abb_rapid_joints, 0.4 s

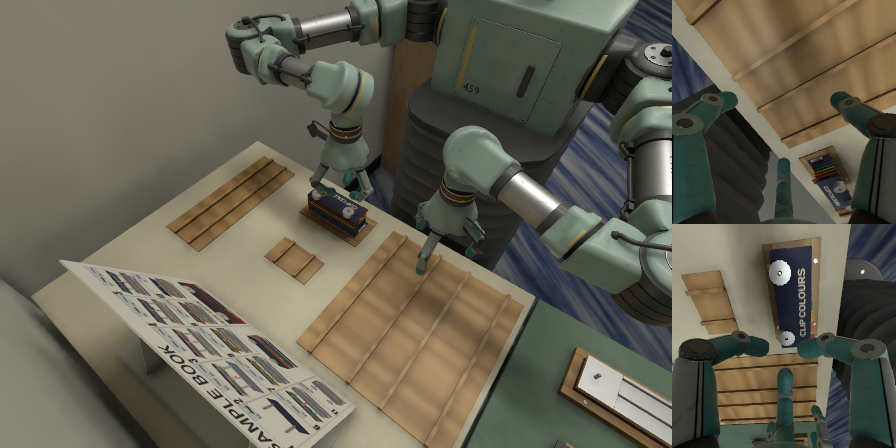R joints 82 40 -83 130 -133 116 84, 374 -151 125, 1 1 -100, -84 55 0, 34, tips 0 -26 132, 20 12 131, -21 14 132. L joints 81 26 -87 129 -136 116 66, 351 72 102, 0 0 -100, 100 4 0, 110, tips 0 63 147, 55 -31 147, -54 -32 147. Torso joints 357. Base. Camera 819 204 708, -49 -41 -77, -65 76 1
T_ROB_R: MoveAbsJ [81.8,40.3,-82.8,130.5,-133.2,116.4,83.9], vmax, fine, tool0;
T_ROB_R: g_MoveTo 33.6;
T_ROB_R: Set_thumb [0.0,-25.7,132.2];
T_ROB_R: Set_index [20.1,12.4,131.5];
T_ROB_R: Set_middle [-20.9,13.8,132.2];
T_ROB_L: MoveAbsJ [80.6,25.9,-87.0,128.8,-135.9,115.8,66.4], vmax, fine, tool0;
T_ROB_L: g_MoveTo 110.4;
T_ROB_L: Set_thumb [0.0,63.4,146.9];
T_ROB_L: Set_index [54.7,-31.5,146.5];
T_ROB_L: Set_middle [-54.5,-31.6,146.7];
Set_torso [357.1];
Set_base [0.0,0.0,0.0];

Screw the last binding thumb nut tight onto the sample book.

T_ROB_R: MoveAbsJ [86.7,55.0,-82.5,127.3,-127.4,115.6,66.9], vmax, fine, tool0;
T_ROB_R: g_MoveTo 37.6;
T_ROB_R: Set_thumb [0.0,-27.0,132.3];
T_ROB_R: Set_index [22.8,13.0,132.3];
T_ROB_R: Set_middle [-22.6,14.3,132.4];
T_ROB_L: g_MoveTo 111.0;
T_ROB_L: Set_thumb [0.0,63.6,146.9];
T_ROB_L: Set_index [55.0,-31.7,146.5];
T_ROB_L: Set_middle [-54.8,-31.9,146.6];
